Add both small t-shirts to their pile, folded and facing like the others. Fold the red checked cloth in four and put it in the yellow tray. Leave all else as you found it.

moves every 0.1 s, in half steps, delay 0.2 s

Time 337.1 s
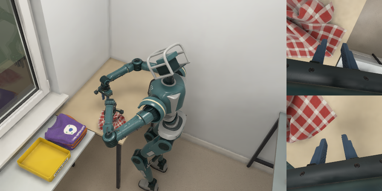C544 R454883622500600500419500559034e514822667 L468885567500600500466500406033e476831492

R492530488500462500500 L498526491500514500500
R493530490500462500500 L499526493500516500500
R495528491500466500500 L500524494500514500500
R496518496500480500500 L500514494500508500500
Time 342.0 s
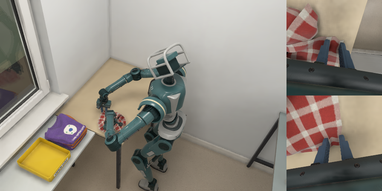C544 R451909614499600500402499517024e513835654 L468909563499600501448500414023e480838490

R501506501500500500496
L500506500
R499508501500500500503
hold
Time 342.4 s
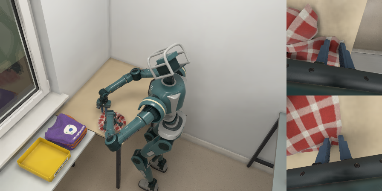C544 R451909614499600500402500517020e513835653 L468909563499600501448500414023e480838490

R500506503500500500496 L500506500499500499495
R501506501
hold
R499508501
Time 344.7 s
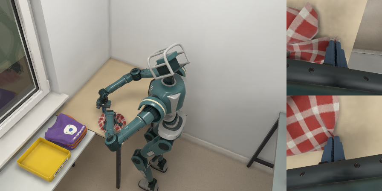C544 R451909614500600500402500517003e513835653 L468909563500600501448500414002e480838490

R499508501
hold
hold
hold
R501506501
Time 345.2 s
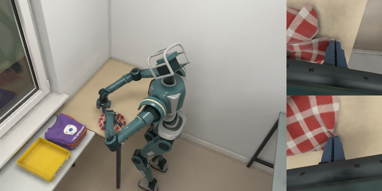C544 R451909614500600500401500517003e513835653 L468909563500600501448501414002e480838490

hold
R501508501500500500495
hold
hold
hold
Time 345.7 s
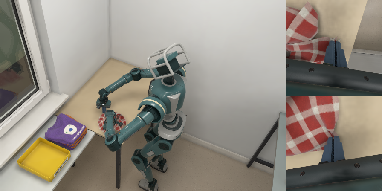C544 R451909614499600500401499517002e513835653 L468909563500600501448501414002e480838490

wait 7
R504480510 L500478503497510500500
R508454517500502497500 L498452507497520500500
R509436522500504497500 L497436511500526500500
R512436522500504500500 L497436511500526500500
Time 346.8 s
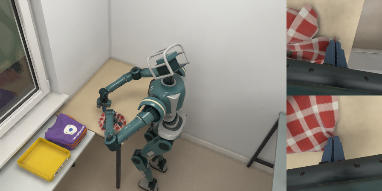C544 R452908614500600500401500517002e513834655 L468908563500600500446500416002e480837490

R510438523500504500500 L495438512499526499500
R511440525500504497500 L495440515499526499500
R513442529500506497500 L493442517500528500500
R513444529500506500500 L493444517500528500500
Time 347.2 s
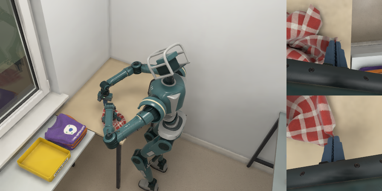C544 R454894619500600500402500520002e514827664 L467894565500600500431500428002e477833491

R514444530500506500500 L492444518499528499500
R515444535 L490444519499528499500
R514446536500504500500 L488446522500528500500
R514446536500506500500 L488448522500528500500
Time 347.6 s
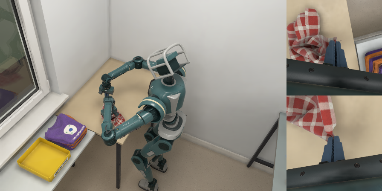C544 R457880626500600500403500524002e516820672 L466880570500600499416500446002e474830494

R517446536499506499500 L489446523500528500500
R517446536500506497500 L487446525500528500500
R515446538501506499500 L485448525501528499500e481472530
R515448538500506500500 L485448525501528499500e483466526
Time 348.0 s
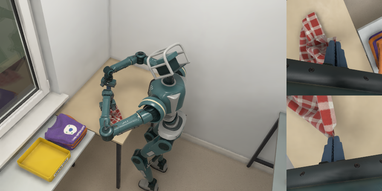C544 R460869633500600500404500527002e520814680 L463869574500600499407500463002e470827500

R515446538500506500500 L486446526500526500500e483458529
R515446535 L484446528500526500500e484452528
R515446535500504500500 L483448529500524500500e486448529
R515446535500506500500e511486515 L483448529500524500500e490444528
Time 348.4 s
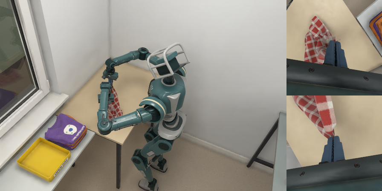C544 R463856643500600500405500531002e524808686 L460856580500600499401500485002e466820506

R514446533500506500500e518476516 L481446530500524500500e491446529
R514448536500506500500 L480446532500524500500e494448532
R514444536 L478446533500524500500e495452534
R515446535499504499500 L477446534501524501500e498454534
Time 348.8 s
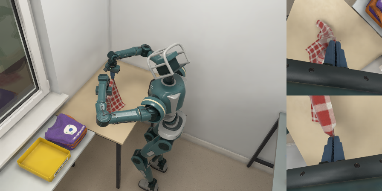C544 R466846649500600500406500534002e528803690 L457846586500600499400500501002e463808513

R514446533500506497500e522460510 L477446534501522501500e501452537
R512448535501506499500e524452508 L477446534501522499500e505450539
R512446535500506500500e528450507 L475446536501524499500e506450543
R514446536500506500500e525458507 L473448538500524500500e509450546
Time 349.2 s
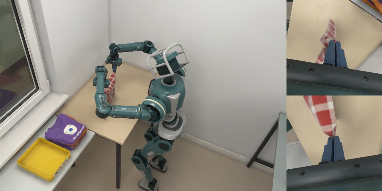C544 R470832658501600500407501538002e533796693 L451833594500600499402500521002e463797521

R515446535e524462505 L473448538500524500500e510454550
R514450533500504500500e524462503 L474450534501522501500e513456545
R507468520500504500500e516474499 L485470522501514501500e510470529
Re504490499 L495490507
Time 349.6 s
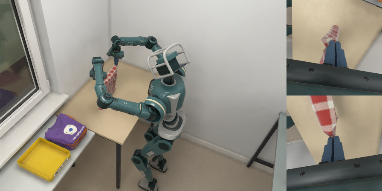C544 R473821665501600500409501541002e539786695 L445821602501600499407501538002e465787531

R500500500 L497500500
hold
hold
hold
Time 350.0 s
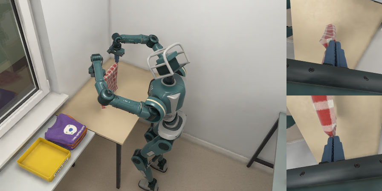C544 R473818667501600500409501542002e540783695 L444818604500600500409500541002e466783534

hold
hold
hold
hold
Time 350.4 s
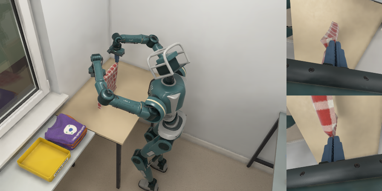C544 R473818667501600500409500542002e541783695 L444818604500600500409500541002e466783534

hold
hold
hold
hold
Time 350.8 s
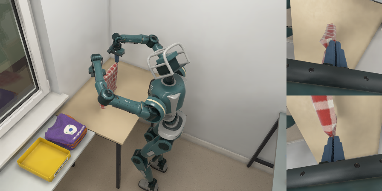C544 R473818667501600500409500542002e541783695 L444818604500600500409500541002e466783534

hold
hold
hold
hold
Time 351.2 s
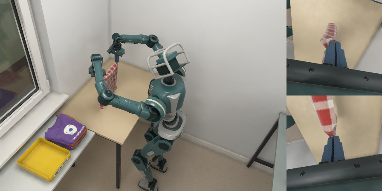C544 R473818667501600500409500542002e541783695 L444818604500600500409500541002e466783534

hold
hold
hold
hold
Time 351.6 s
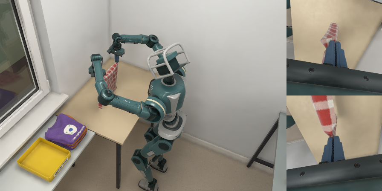C544 R473818667501600500409500542002e541783695 L444818604500600500409500541002e466783534

hold
hold
hold
hold
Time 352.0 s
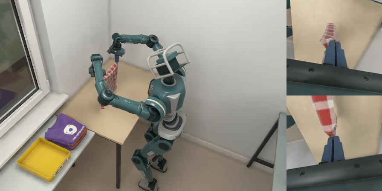C544 R473818667501600500409500542002e541783695 L444818604500600500409500541002e466783534

hold
hold
hold
hold
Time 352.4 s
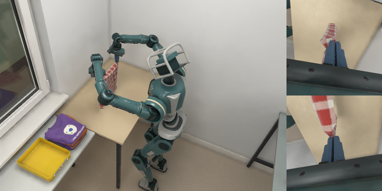C544 R473818667501600500409500542002e541783695 L444818604500600500409500541002e466783534

hold
hold
R481510509503500503500 L481510509497504506500
R464520519507500505500 L462518515494508508500
R455524525507500505500 L454524520495510510500
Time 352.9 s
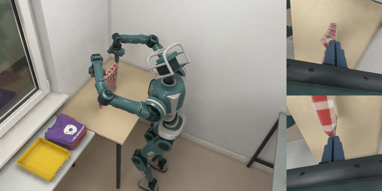C544 R473818667501600500409500542002e541783695 L444818604500600500409500541002e466783534

R456524523507500507500 L454524520497508511500
R458522522507500507500 L455522519497508511500
R458522522507500507500 L455520519495508510500
R456522523508500506500 L455522519494508511500
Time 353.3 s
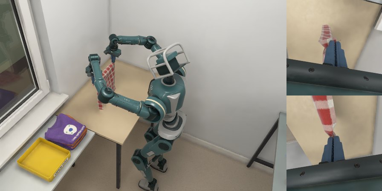C544 R465823671497600504409495542002e536785692 L435823608493600496412496547002e465784541

R456522523508500506500 L454524517495508512500
R458522522507500507500 L454522517497508511500
R458522522507500507500 L455522519495508510500
R456522523507500507500 L455522519494508511500
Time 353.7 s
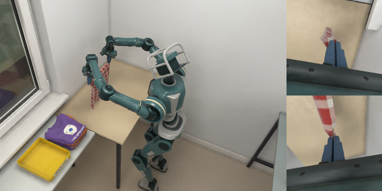C544 R455828676492599509410489541002e532787689 L425828612485599493415491552002e466787549

R456522523507500507500 L455522519495508512500
R456522523508500506500 L454522517497508511500
R461520522507500505500 L458520516495508510500
R475514514 L473512508497506508500
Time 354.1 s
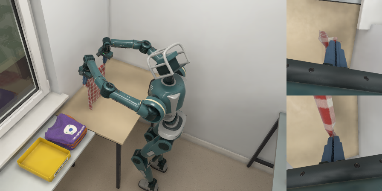C544 R446833681487598513410483541002e527791684 L416833616478597491419487557002e467790557

R493504507503500503500
L497498497
hold
hold
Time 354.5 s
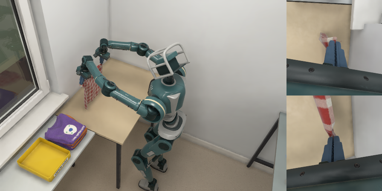C544 R440836684485598516411480540002e523793680 L410836619473596490422484561002e468792563

hold
hold
hold
hold
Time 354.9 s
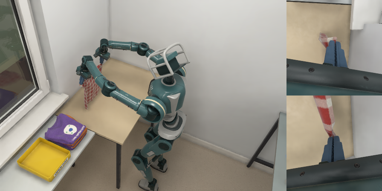C544 R440836684485597517411479540002e523793681 L410836619472596490423484561002e468792563

hold
hold
hold
hold
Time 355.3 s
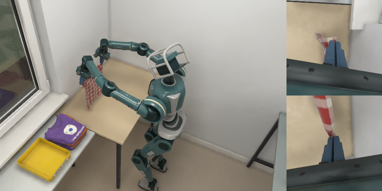C544 R440836684484597517411479540002e523793681 L410836619472596490423484561002e468792563

hold
hold
hold
hold
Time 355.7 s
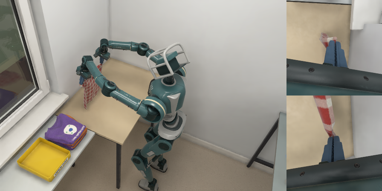C544 R440836684484597517411479540002e523793681 L410836619472596490423484561002e468792563

R514514495 L513514494
R527530489501502501500 L526530487501500501500
R535534485501502504500 L535534482501500504500
R536532483 L536532481503498503500
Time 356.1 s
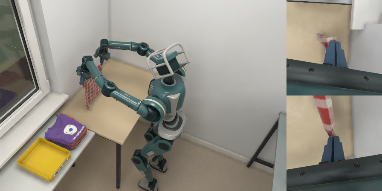C544 R441837683484597517411479540002e524793682 L411837618472596490423484561002e467792561

R539530484501500501500 L538530482
R539530484501500501500 L539528481503498500500
R541526482 L541526479
R542524481e527498524 L541524479503496500500
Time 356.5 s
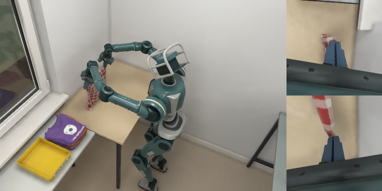C544 R448844680482597518412476540002e531795691 L418844615470595491423481561002e464793550

R542524481500500500500 L541524479503496500500
R542522481 L541522479503496500500
R542522481500500503500 L544520480e499496469
R544522480 L544520480503498500500e500496470
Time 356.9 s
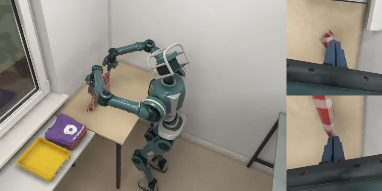C544 R456848676481596519412475540002e536795696 L426849612469595493422479559002e463794542

R544522480 L542520481504498502500e500498470
R542520481 L541524479503496500500
R541522482501500501500 L539524481
R539524481 L539524481503498500500
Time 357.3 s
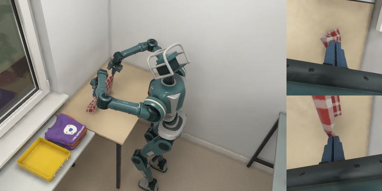C544 R466854672480596519412474540002e542796701 L436854607468595495421477557002e462794535

R539524481 L541524482
R539524481 L539524481503498500500
R539526484 L538524482
R538526482 L538526482501498499500
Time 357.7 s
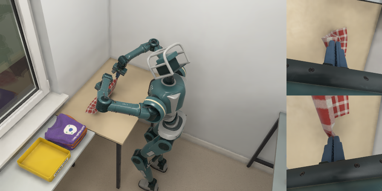C544 R474858668479596519412473540002e545797704 L443858603468595496420476555002e462795530

R538526482497500500500 L538526482501498499500
R539526481 L538526482503498497500
R538526482e510506508 L539526484504498499500
R538528482e507504505 L538528482503498500500
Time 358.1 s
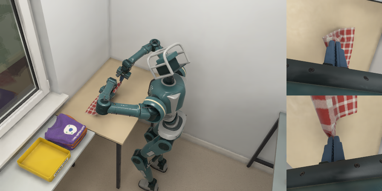C544 R483864664479596519412473540002e548799706 L453864599469595497419475553002e462797527

R538528482 L538528482501498499500
R538526482499500501500 L538528482501498499500
R538526482 L538526482503498500500
R538528482 L538528482504498499500
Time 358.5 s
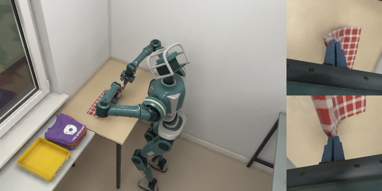C544 R491870660479596518412473540002e550801707 L461870595470595499418474551002e462800524

R538528482 L536528483503498497500
R538528482 L536528483501498499500e499510501
R536528483497500500500 L536528483501498499500e499508501
R536530483 L539530484503498500500
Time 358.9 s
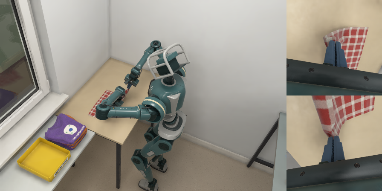C544 R499876656478596518413473540002e551804708 L469877591470596501417474549002e462804522

R536530483 L538530482504498499500
R536530481 L536528483
R536530481 L536530483501498499500
R533528483 L533528486501498499500
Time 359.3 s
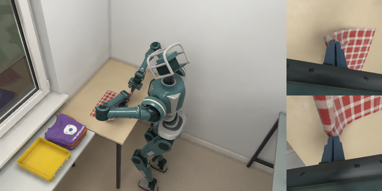C544 R506882653478596517413473541002e551808708 L476882588471596502416473548002e461807522

R522518491e496510498 L520518490501498499500
R507504496499500501500e500498500
R500500500 L500500500
R499500501500500500500
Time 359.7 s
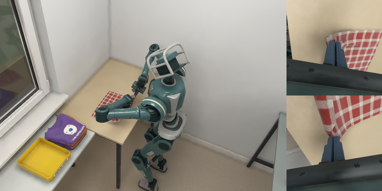C544 R514888649478596517413473541002e550812708 L484888585472596503415474546002e461811523

hold
hold
R483490508499498496500 L486490505499498496500
R465482515495498491500 L470482511499498490500
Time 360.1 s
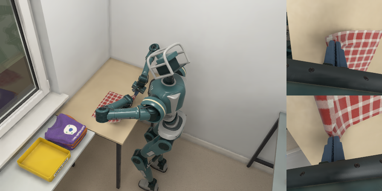C544 R514888649478596516413473541002e550812708 L484888585472596503415474546002e461811523

R457482518493498490500 L464480514499496487500
R457484518493496490500 L464482514499496487500
R458486516493496490500 L464486514498496489500
R458490516493498490500 L463490512498496489500
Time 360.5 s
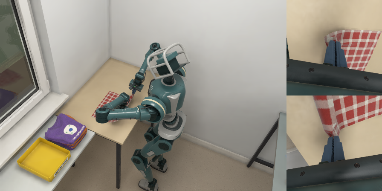C544 R509886651482597514411478540002e551809708 L480886586477597502413478545002e462809520

R457494518496498490500 L461494514499496490500
R457498518495498491500 L461496514499496490500
R457502518495498494500 L461502514500496492500e500496508
R457506518496498496500e483500491 L460506515500496492500
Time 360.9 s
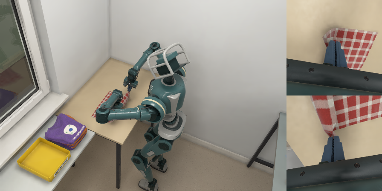C544 R500883655490599509409487539002e549808707 L472883589486599500411487543002e462808519

R457508518496498496500 L458506516500498492500
R454508517495500494500 L458508516502498493500
R457512518495500494500 L458512513500496494500
R458512516496498496500 L458514513499496493500
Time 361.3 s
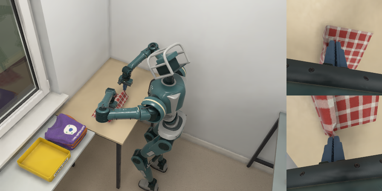C544 R490884658495600505408493538002e546808705 L463884592493600500409493540002e462808521

R461514516497498497500 L461514514500496494500
R461516516497500497500 L464514514502498496500
R462520515 L464520514
R467524514 L464524514
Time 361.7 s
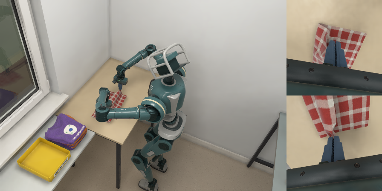C544 R480887662499600501407499537002e541811702 L453887596498600500407499538002e461810524

R468528515 L467530511
R467532514 L468532512
R468538512 L468538512
R473536511 L471536510
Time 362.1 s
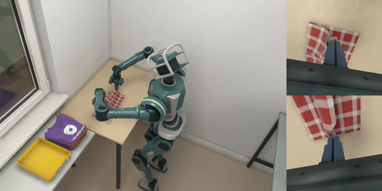C544 R472892665500600500407500537002e536815699 L446892599500600501407499538002e460814528

R484522509 L483524505
R496508504
R500500500 L500500500
R500500500501500499500
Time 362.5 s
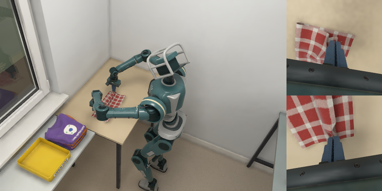C544 R466899667500600500407500537002e533819695 L440899601500600501407499538002e460818533

hold
hold
R497506503 L496508501
R493516504 L489516502
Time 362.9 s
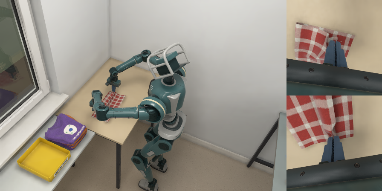C544 R466899667500600500407500537002e532819695 L440899601499600501407499538002e460818533

R490522504 L487522504499498499500
R488520505 L487520504
R490520507 L489520502
R490520504 L489520502
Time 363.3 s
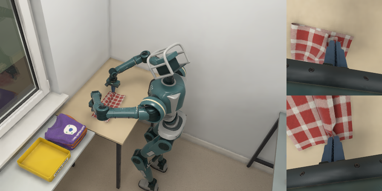C544 R465902668500600500407500537002e531821694 L438902602500600500407500537002e460820535

R490520504 L489520502
R491518505 L489520502
R496510504 L493512501
R499506501
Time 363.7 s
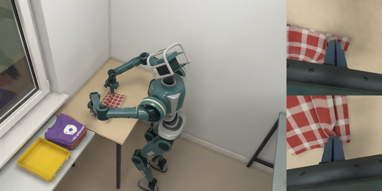C544 R463906669500600500407500537002e529824691 L436906603500600500407500537002e461823537

hold
hold
hold
hold
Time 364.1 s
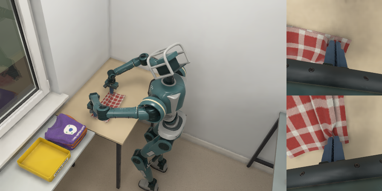C544 R462907669500600500407500537002e529825691 L435907603500600500407500537002e461824538

R501500501500500500526 L499500499499500499526
hold
L500502500
hold
